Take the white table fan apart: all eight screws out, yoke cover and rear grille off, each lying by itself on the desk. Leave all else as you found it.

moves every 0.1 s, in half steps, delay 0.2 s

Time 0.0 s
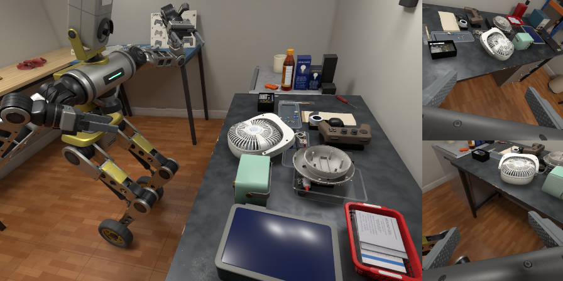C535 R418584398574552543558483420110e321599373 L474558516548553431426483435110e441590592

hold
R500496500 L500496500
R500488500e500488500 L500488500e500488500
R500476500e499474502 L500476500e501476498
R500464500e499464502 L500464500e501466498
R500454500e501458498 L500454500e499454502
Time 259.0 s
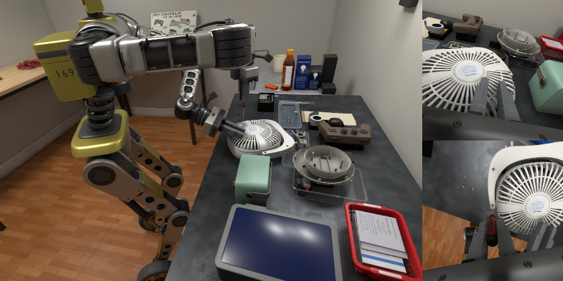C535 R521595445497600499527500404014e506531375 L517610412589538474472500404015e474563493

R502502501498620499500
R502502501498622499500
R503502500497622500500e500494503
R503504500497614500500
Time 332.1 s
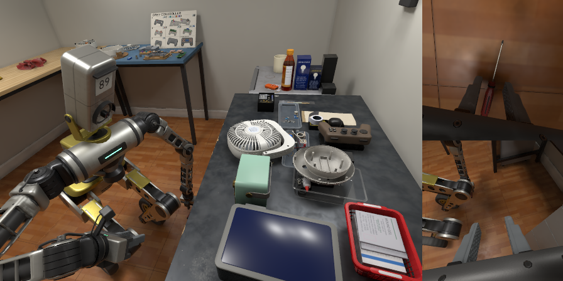C535 R434645345529570565594491468039e348625310 L440815502503600508593500463034e446689504

hold
hold
L502502501
L502504501
L500506500500502500500
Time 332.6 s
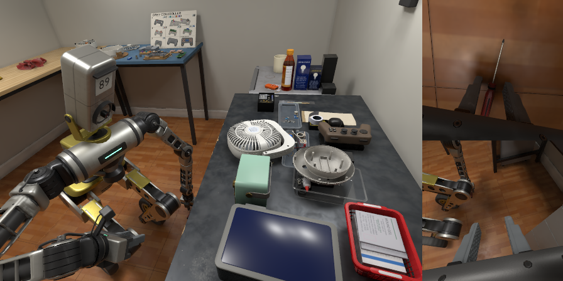C535 R434645345529570565594491468039e348625310 L440816502503600508593500463034e445690503

L498506499
L498504499
L500504500
L500504500
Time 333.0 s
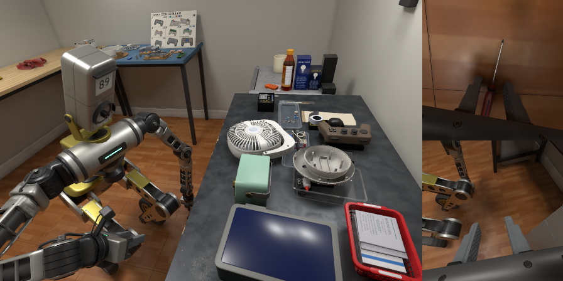C535 R434645345529570565594491468039e348625310 L440817502503600508592500462034e444691502

L500506500
hold
L500500500
hold
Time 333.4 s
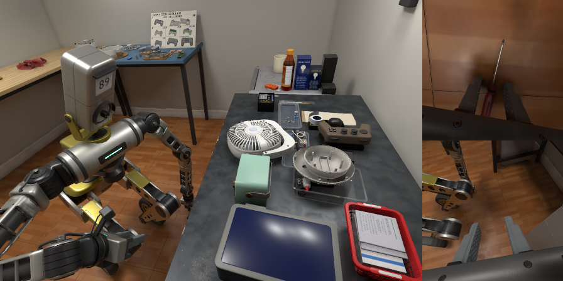C535 R434645345529570565594491468039e348625310 L440818502503600508592500462034e443691501

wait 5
L500498500
L500498500500500500466
L500498500
hold
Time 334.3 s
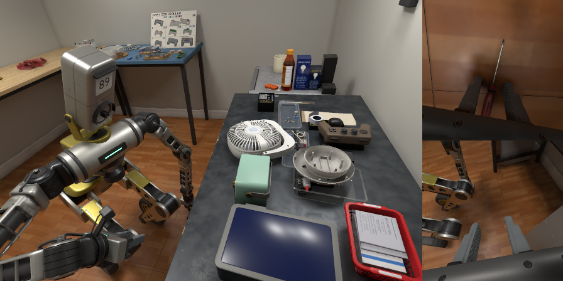C535 R434645345529570565594491468039e348625310 L440818502503600508592500462034e443691501

hold
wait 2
R500498500 L502498501
R500494500e500494500 L500494500e499494502
R500486500e500486500 L500488500e497488500
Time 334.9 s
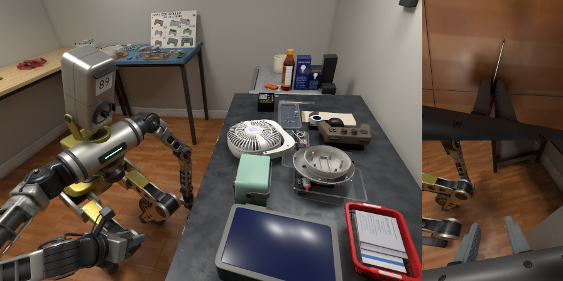C535 R434645345529570565594491468039e348625310 L440818502503600508592500462009e443691501

R500480500e500478500 L498480499e496480499
R500474500e500474500 L500474500e498474499
R500468500e500468500 L500466500e498466499
R500462500e500460500 L500460500e498460499
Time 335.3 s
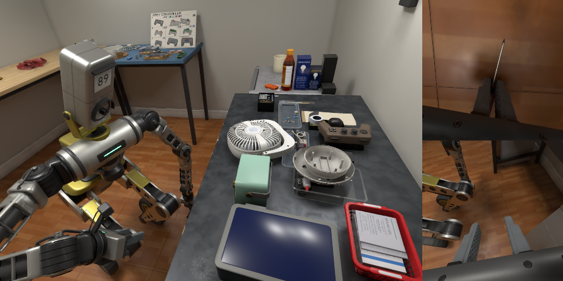C535 R434641345529570565594491468039e348623310 L440814502503600508592500462009e443688502

R500456500e500454500 L500454500e502454501
R500450500e500454500 L500450500e507452508
R500446500e503454500 L500448500e512448511
R500452500e503458500 L500454500e505454506
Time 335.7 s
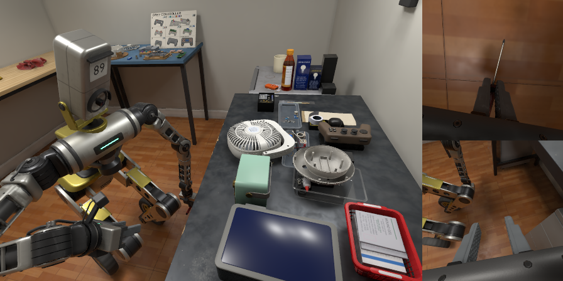C535 R434634345529570565594491468039e348614310 L440807502503600508592500462009e443680502

R500458500e500460500 L500456500e502456504
R500460500e500460500 L500458500e500458500
R500458500e500458500 L500458500e500458500
R500462500e500458500 L500462500e498462496
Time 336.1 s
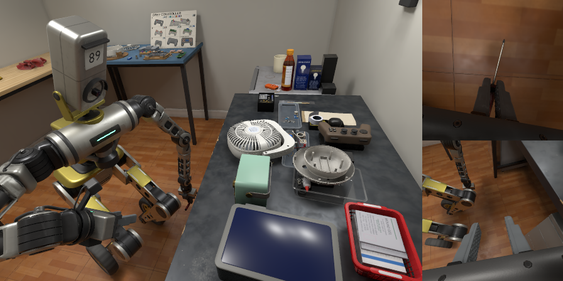C535 R434622345529570565594491468039e348605310 L440795502503600508592500462009e445670504

R500460500e500458500 L500460500e498460499
R500456500e500458500 L498458499e502458501
R500458500e500460500 L499458502e502458501
R500462500e500460500 L500460500e498460499
